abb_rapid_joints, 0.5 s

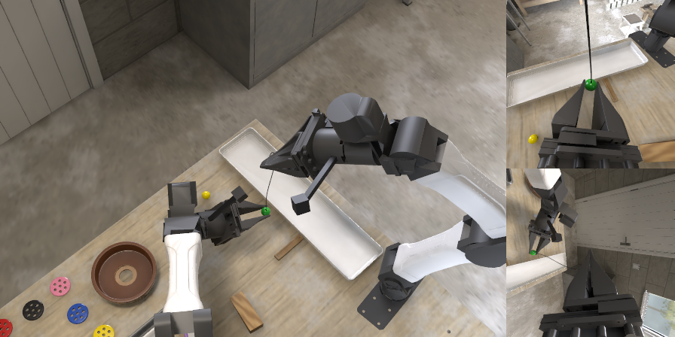R joints 21 -24 81 63 93 93, 328 -158 403, 81 27 -52, 50 14 86, 0. L joints 43 52 60 38 34 110, 360 -199 121, -35 -80 -49, -83 50 -22, 19. Camera 5 257 1281, 33 -39 -86, -75 -66 1
T_ROB_R: MoveAbsJ [21.1,-23.6,81.3,63.4,92.6,92.7], vmax, fine, tool0;
T_ROB_R: g_MoveTo 0.0;
T_ROB_L: MoveAbsJ [42.6,52.0,60.0,38.1,34.4,110.0], vmax, fine, tool0;
T_ROB_L: g_MoveTo 18.8;

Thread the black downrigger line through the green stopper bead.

T_ROB_R: MoveAbsJ [22.2,-20.2,73.0,68.4,93.2,93.1], vmax, fine, tool0;
T_ROB_R: g_MoveTo 0.4;
T_ROB_L: g_MoveTo 8.8;
